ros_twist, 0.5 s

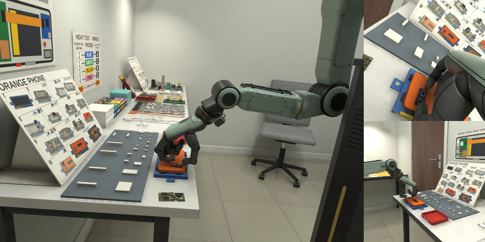R 240 393 29, 0 0 -100, 60 80 0, 19, tips 22 30 128, 23 82 130, 8 53 86, -13 49 77. Base. Camera -387 771 376, 82 -50 -27, -50 -86 8

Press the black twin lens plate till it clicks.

twist: {linear: {x: 0.001, y: 0.001, z: -0.013}, angular: {x: 0.00, y: 0.00, z: -0.09}}
gripper: {position: 0.021}
thumb: {thumb_x: 0.000, thumb_y: 0.000, thumb_z: 0.000}
index: {index_x: 0.000, index_y: 0.000, index_z: 0.000}
middle: {middle_x: 0.000, middle_y: -0.002, middle_z: 0.003}
ring: {ring_x: 0.000, ring_y: 0.000, ring_z: 0.000}
cmd_vel: {linear: {x: 0.000, y: 0.000}, angular: {z: 0.000}}
